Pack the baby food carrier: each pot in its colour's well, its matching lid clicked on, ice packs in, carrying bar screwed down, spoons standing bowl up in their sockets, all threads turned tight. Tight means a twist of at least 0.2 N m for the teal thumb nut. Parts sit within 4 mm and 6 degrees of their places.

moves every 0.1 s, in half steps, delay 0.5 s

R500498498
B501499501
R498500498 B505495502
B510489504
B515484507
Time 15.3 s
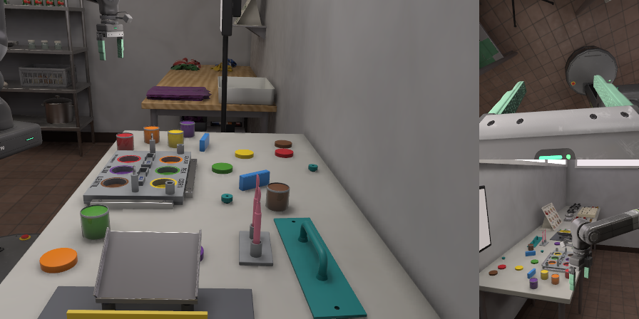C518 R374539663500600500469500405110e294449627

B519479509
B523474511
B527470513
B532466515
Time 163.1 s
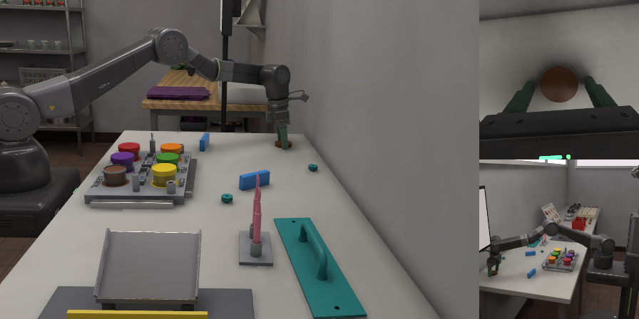C518 R539597579518598501504500400082e446516543

R498498498500500500497
R498498498500500500497
R498498498500500500497
R498498498500500500497
R498494498500500500497
R496476497500500500497
R495454495500500500497
R482430485500500500497
R468416471500500500497
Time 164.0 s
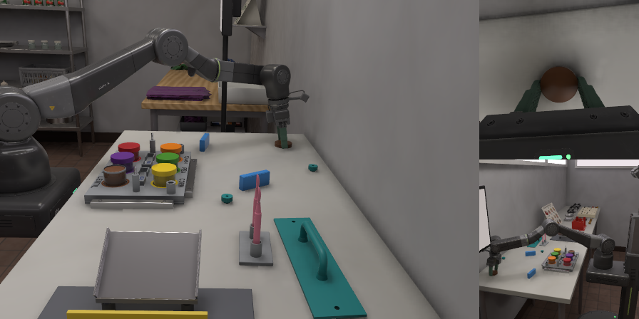C518 R539597580517598501504500400058e447516544

R450426452500500498497
R435452436500500500497
R424476428500500500497
R422490426
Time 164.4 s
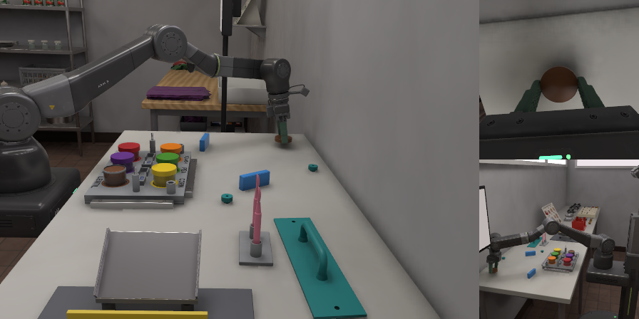C518 R538588578517599501504500400058e445510542

R420494426500500502500
R420496426
R420496426
R420496426
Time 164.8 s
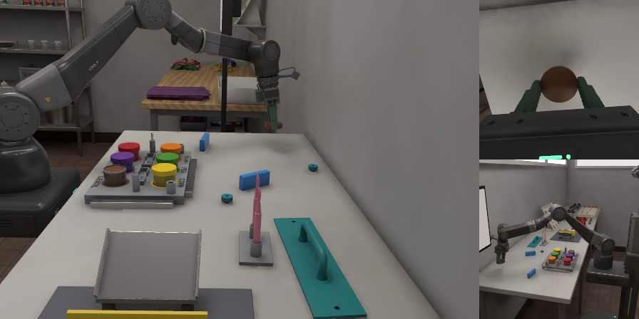C518 R525577566518598501505500400058e434487533

R420496426
R420496426
R420496426
R422496426
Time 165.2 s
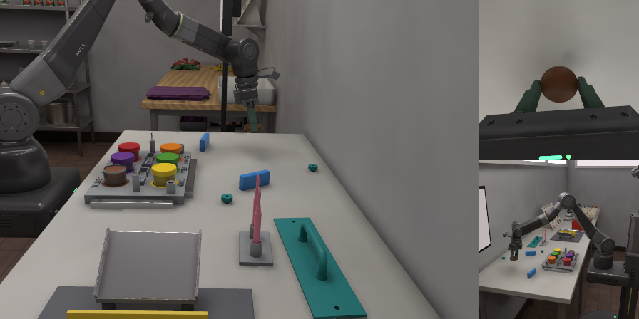C518 R508576550518598501505500400058e422471523

R422496426
R422496426
R420496426
R420496426
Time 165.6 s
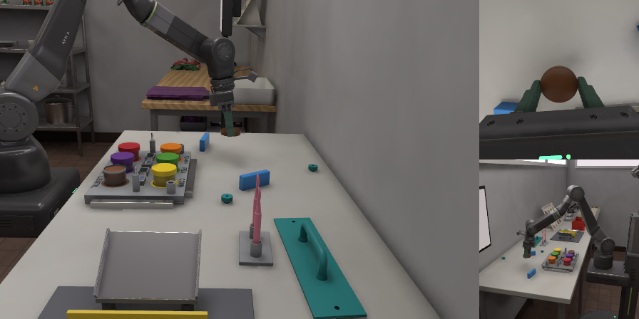C518 R490576534518598501505500400058e410461514

R422496428
R422498428
R422498426
R422496426
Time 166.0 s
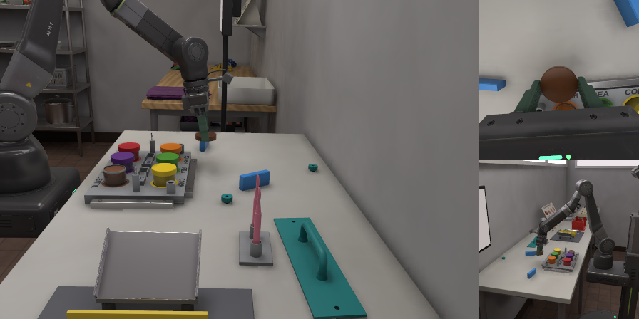C518 R473575518518598501505500400058e397453504

R422496428
R422498428
R422498426500500500497
R426498428500500500497
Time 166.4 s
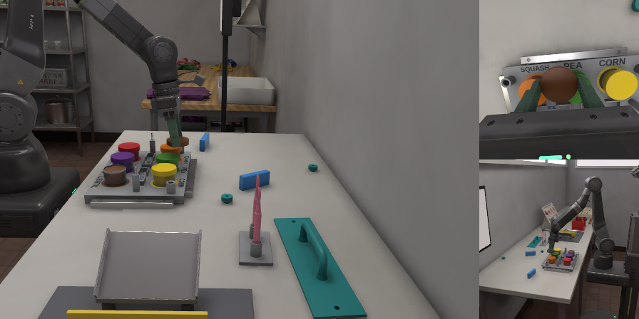C518 R456575502518598501505500400058e384449495

R434502438498500502497
R446506452498500502497
R470514471
R488520486
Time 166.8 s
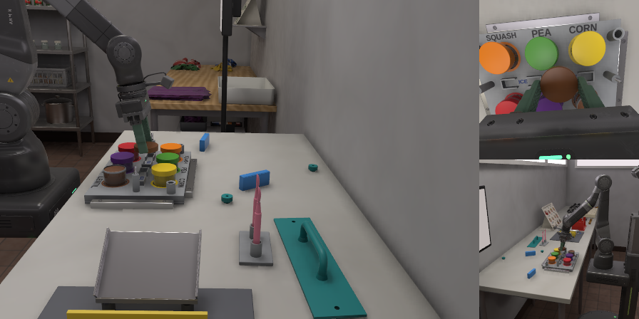C518 R438574486518598502505501400058e368446489

R499514496500500500497
R500504500500500500497
R500500500500500500497
hold
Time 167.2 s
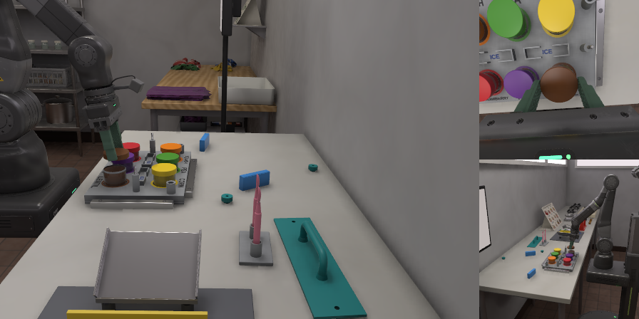C518 R427576475518598501505500400058e360446487

hold
hold
hold
R502500502
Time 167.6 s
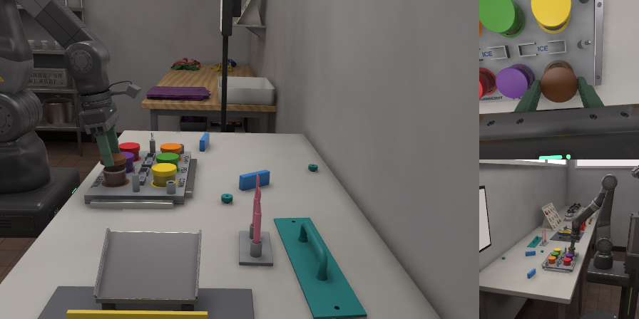C518 R426578475518598501505500400058e362446487

hold
R502500502
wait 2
R500510500
R500520500
R500522500
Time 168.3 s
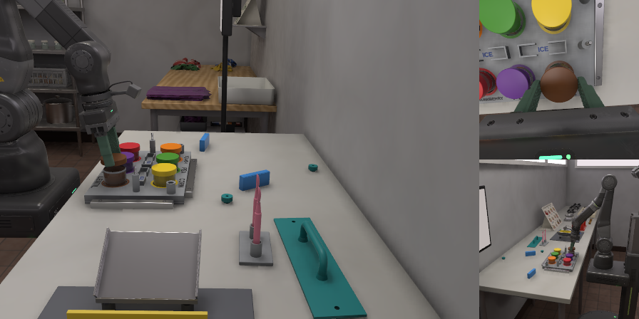C518 R427578475518598501505500400058e363446488

R500520500
R500518500
R500514500
hold
hold
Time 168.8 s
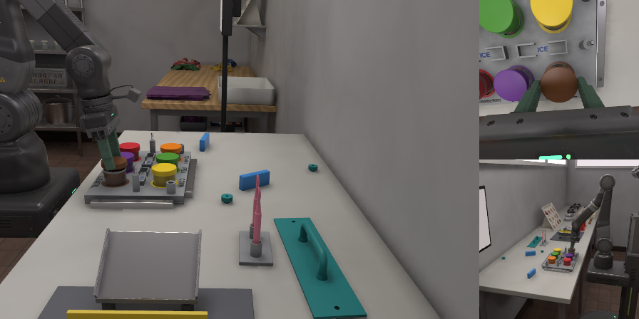C518 R427581475518598501505500400058e368446488

R500502500
hold
R500502500500500500511
hold
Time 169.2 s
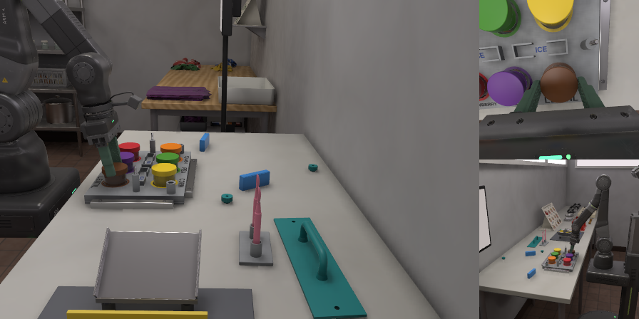C518 R427584475518598501505500400058e372447488

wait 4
R500498500500500502500
R500492500498502512500
R500484500499502520500
R502480500499500522500
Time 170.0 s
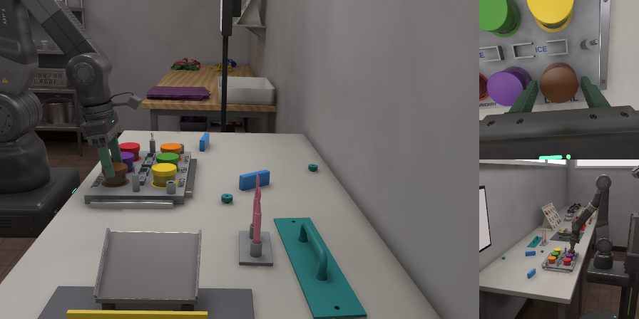C518 R427584475518598501505500400069e372447488

R502482500499500520500
R502488500498500512500
R500496500499500504500
hold
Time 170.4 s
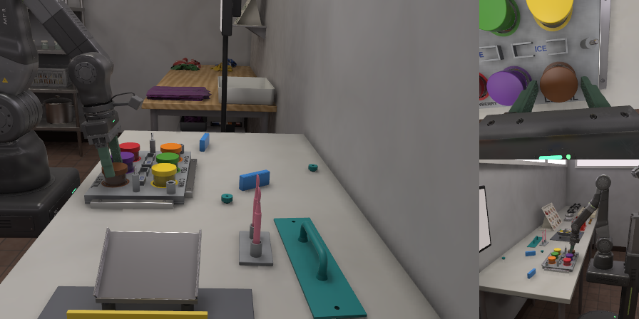C518 R427583475512599501504500400069e373447488

R500500500500500500465
hold
hold
hold
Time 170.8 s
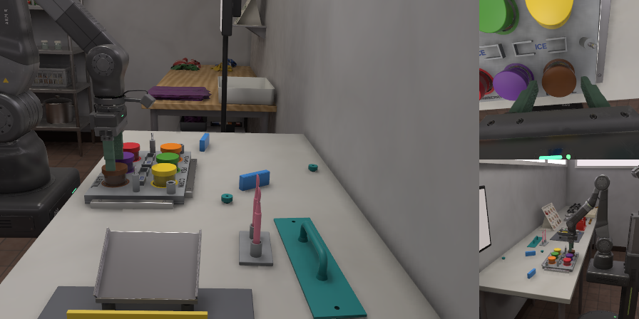C518 R427580475500600500504500400069e374447488

hold
hold
R498502500
R498510500
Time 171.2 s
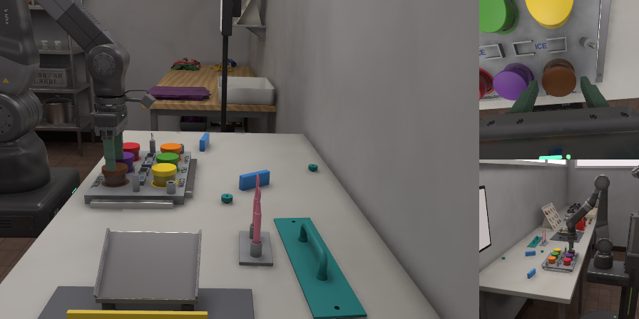C518 R427580475500600500504500400046e374447488

R500520500
R500522500
R500522500
R500524500
hold
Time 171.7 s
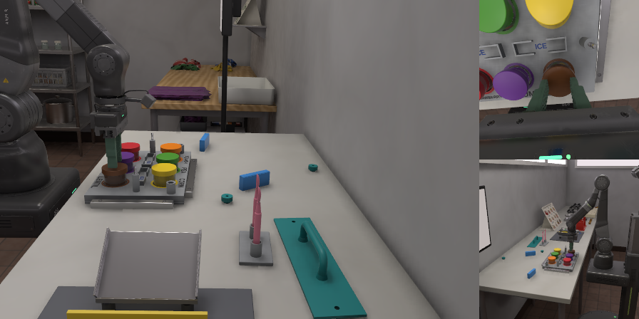C518 R427580475500600500504500400034e375447488

hold
R500510500
R506494501500500502506
R531480507500494500500
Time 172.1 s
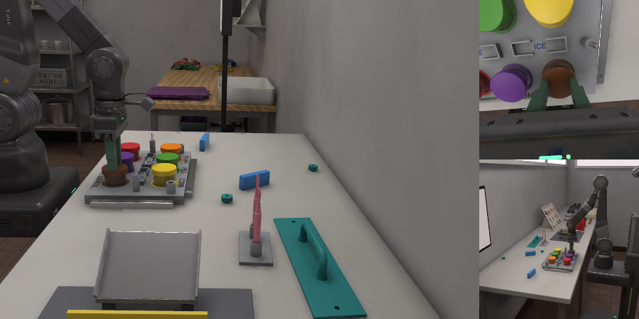C518 R427582475501600500504500400034e377447488

R561472511500488500500
R587480515500484500500
R602494519500482500500
R608500520500482500500
R609502518500482498500
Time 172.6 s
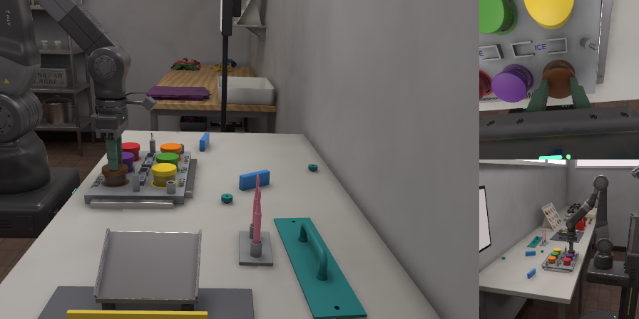C518 R430580475500600500506500400034e376447488

R607500518500480498500
R606500520500480500500
R606500520500482500500
R606502520500482498500
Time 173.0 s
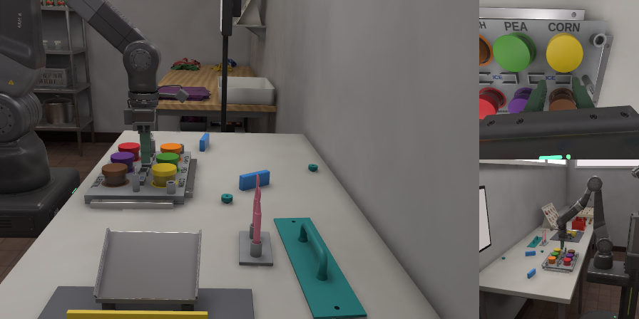C518 R451577479499600500519500402040e391450490

R607500518500480498500
R607500518500480498500
R605500517500482498500
R600504519500482498500
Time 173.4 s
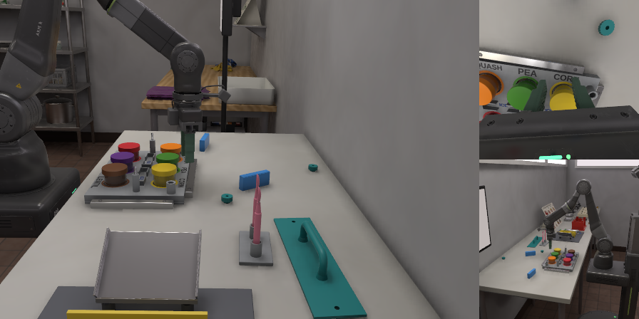C518 R475578483499600500533500406040e408456492

R581520516500486498500
R559536511500490500500
R532536505
R510526501500498498500
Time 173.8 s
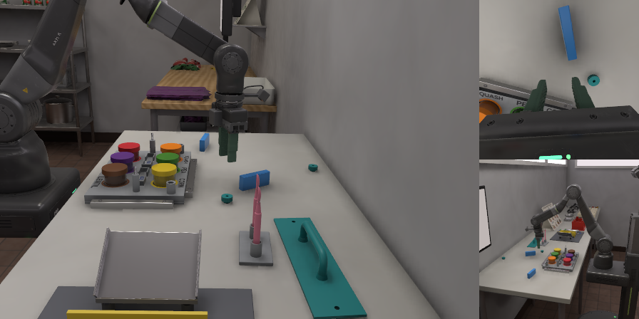C518 R499578487500600500547500411040e424466495

R498512500
hold
hold
hold
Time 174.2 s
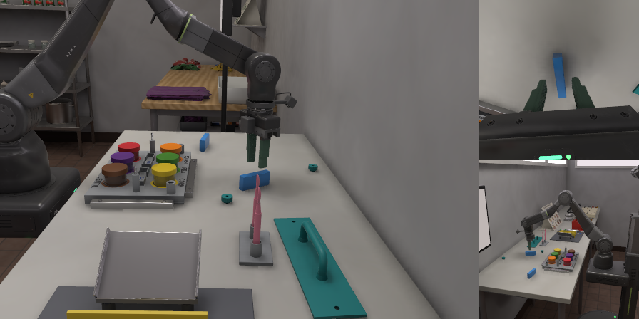C518 R513584490499600500554500416040e436476497

hold
hold
R496498499
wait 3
R496512499500498500500
R496524499500496500500
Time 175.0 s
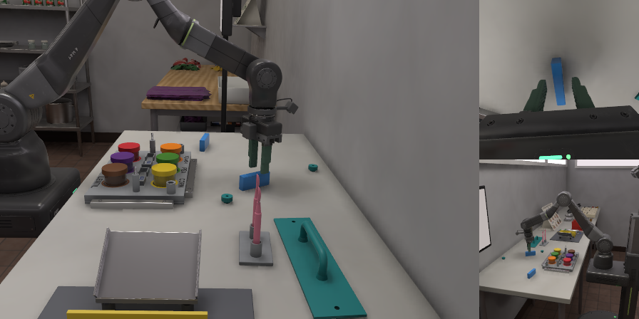C518 R513586490500600500554500416040e436476497

R496526499500496500500
R498518500
R498510500
hold
hold
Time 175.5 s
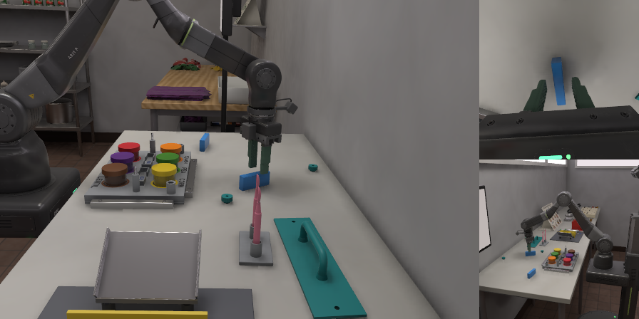C518 R513588489500600500555500416040e437477497

R498498500500500500473
hold
hold
hold
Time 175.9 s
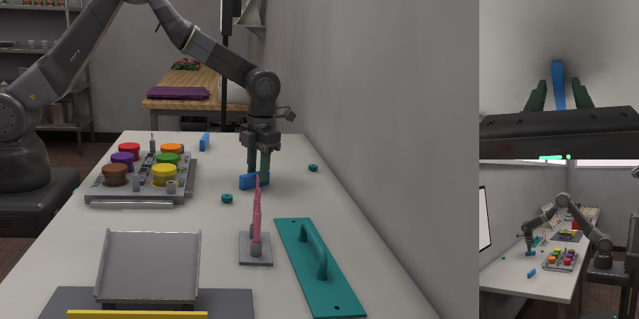C518 R513592489500600500556500417040e438478497

hold
hold
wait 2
R498478500
R494454501500498500500
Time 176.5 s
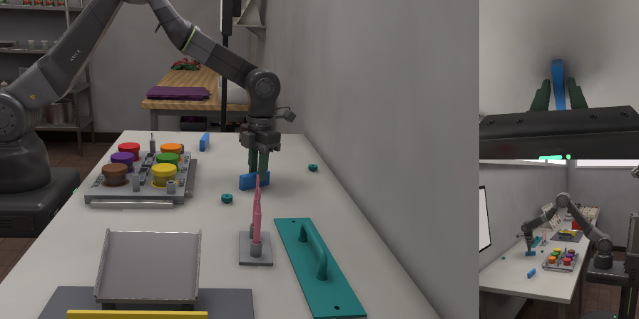C518 R513592489500600500556500417016e438478497

R478428499500492500500
R458416496500484500500
R436428495500474500500
R418452494500468500500
R412476493500464500500
R410488493500464502500
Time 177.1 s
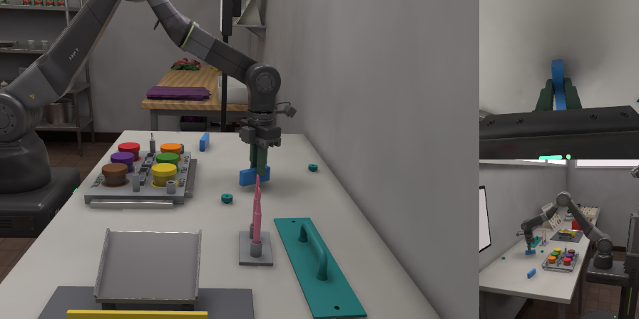C518 R512585490500600500557500418016e433473496

R412494493500464502500
R410496493500464500500
R410496493500464500500
R410496493500464500500
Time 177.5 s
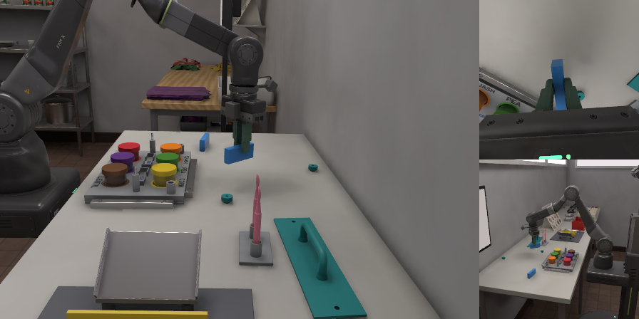C518 R497572488501600500573499431016e417462495

R412496493500464502500
R410496493500464502500
R410496493500464500500
R412496493500464500500
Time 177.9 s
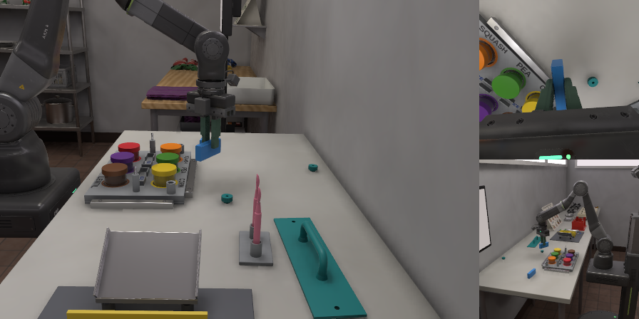C518 R477571487501600500589499454016e403454493

R420500494500466502500
R430506496500472502500
R456514496500484500500
R482518497500492500500
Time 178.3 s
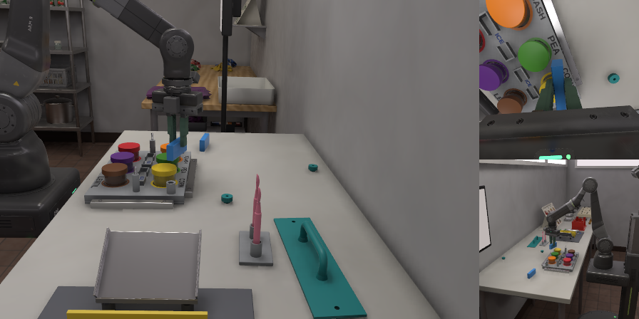C518 R458570485500600500598500480016e387449491

R496512499
hold
hold
hold
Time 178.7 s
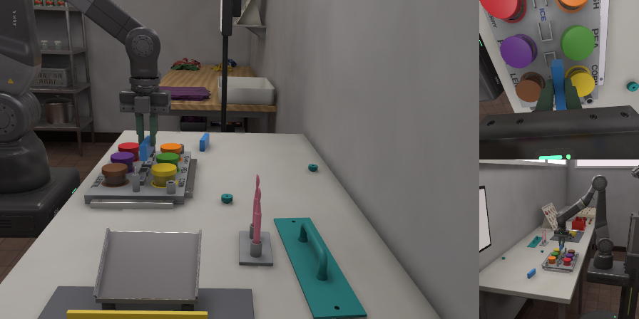C518 R442571484500600500600500504016e377447490

hold
R500500500
R502502500
hold
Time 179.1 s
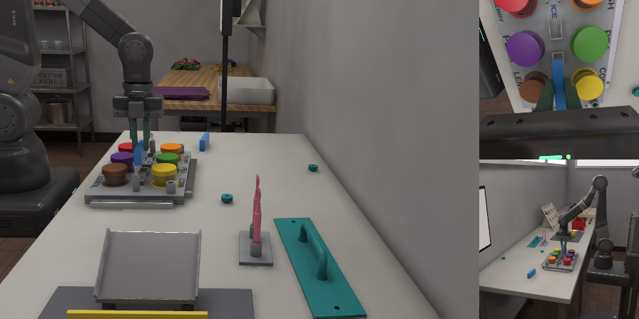C518 R441573484500600500600500506016e378447490

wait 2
R498514500
R498530500
R500536500
R500534500
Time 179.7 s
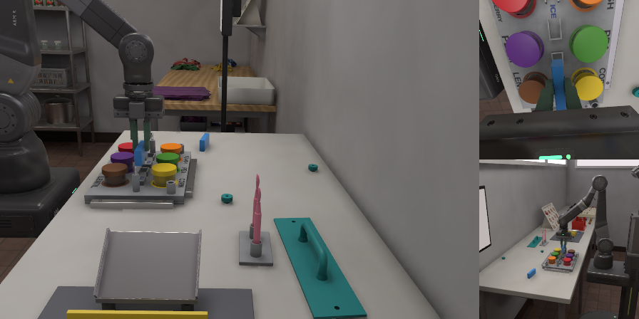C518 R441574484500600500600500506016e378447490

R500528500
R498522500
R498518500
R500516500
R500510500
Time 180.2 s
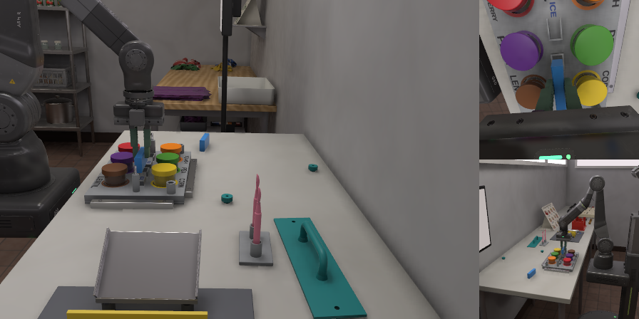C518 R441580484500600500600500506016e385449491

hold
hold
R498500500500500500510
R498500500500500500509
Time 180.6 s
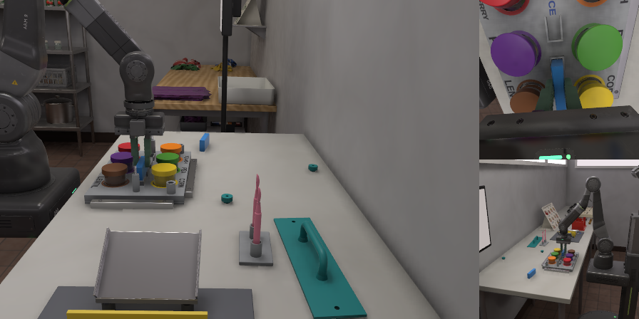C518 R441585484500600500600500506016e390450492

hold
hold
R500490500
R500474500
R506464515500502500515
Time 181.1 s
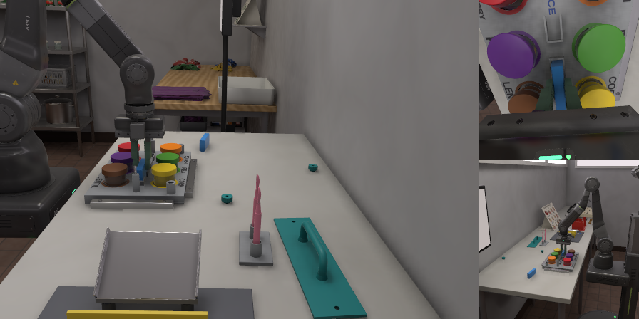C518 R441586484500600500600500506016e390450492

R514464542
R524474568500502500500
R530488583502504500500
R535498592502506500500
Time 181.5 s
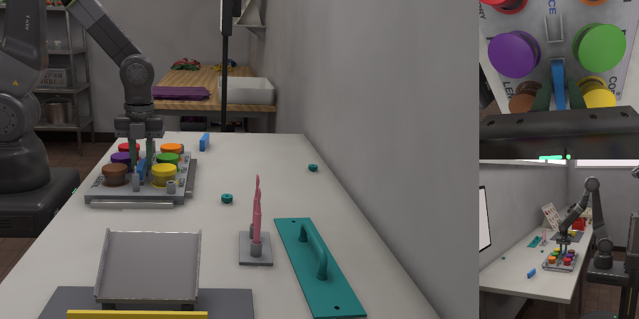C518 R441584484500600500600500506025e388449492

R536500596500506500500
R535502596500504500500
R535502594502504500500
R535500594502506500500
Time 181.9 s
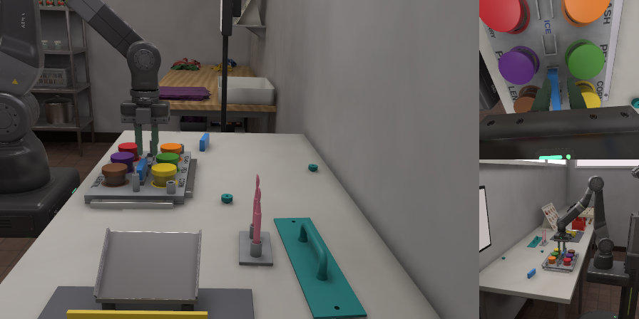C518 R445578495500600500600500504039e386449495

R535498594502506500500
R535500594502504498500
R535500594500504498500
R535500594500506500500
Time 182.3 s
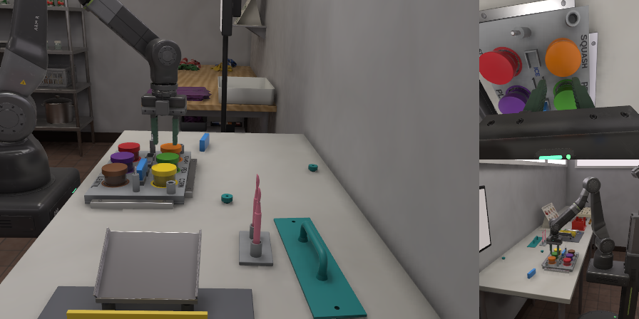C518 R453578516500600499600500500040e393452504

R535500594502506500500
R535500592502504500500
R533500592500504500500
R529512579500504498500
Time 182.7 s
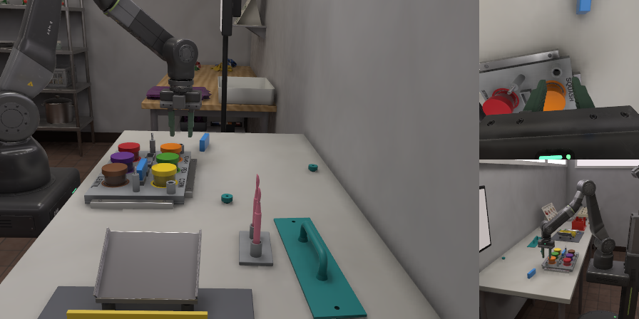C518 R461578537500600500600500496040e399456514

R520530555502504498500
R511536532
R504530513
R500516502
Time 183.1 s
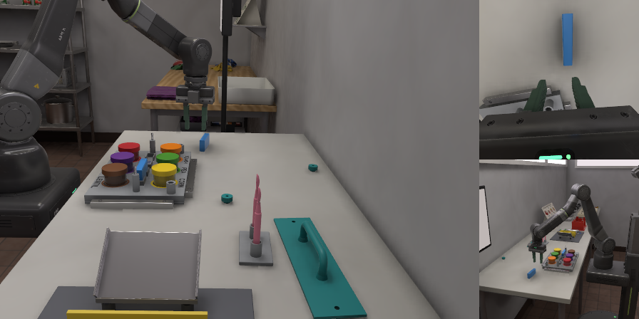C518 R469578558499600499600500492040e406463526

R498506498
hold
hold
hold
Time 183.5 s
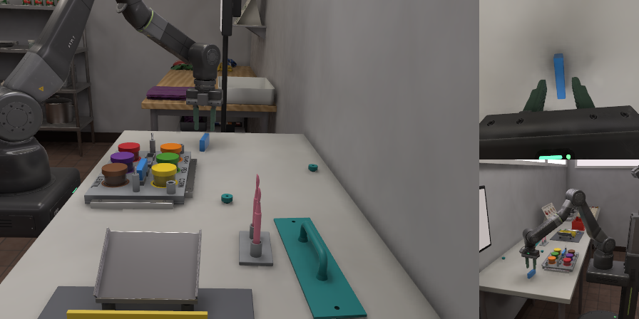C518 R473585569500600500599500490040e411469533

hold
hold
R497496495
hold
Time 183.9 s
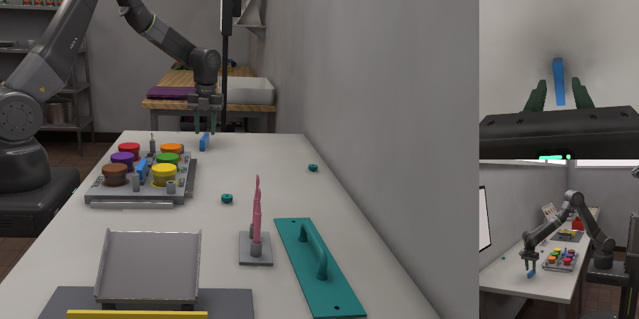C518 R473586570500600500599500490040e411469533

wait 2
R498512498500502500500
R498524498
R498524498500502500500
R499518496
hold
R498502498
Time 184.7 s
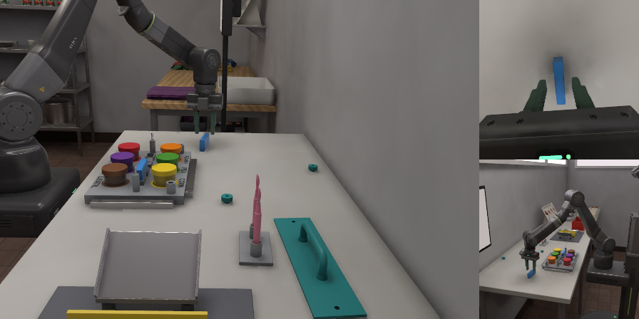C518 R473586569500600500599500490040e411469533

R498498500500500500473
hold
hold
hold
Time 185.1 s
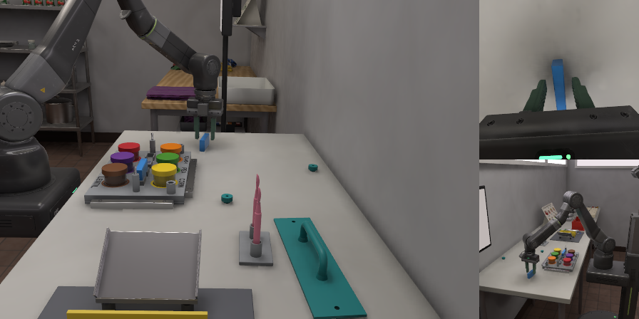C518 R473591569500600500599500489040e413471535

hold
hold
hold
R498498498500500500496
